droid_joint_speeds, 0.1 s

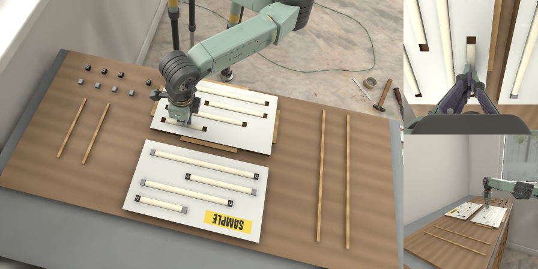R joints -70 102 84 108 77 91 46, 680 117 58, 0 0 -100, 100 8 0, 0. Torso joints 590. Base. Camera 971 246 737, -36 -9 -93, -31 95 3

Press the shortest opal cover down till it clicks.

[0.00, 0.11, -0.15, 0.18, -0.16, 0.06, -0.22, 0.75, 0.001, 0.000, 0.000, 0.00]
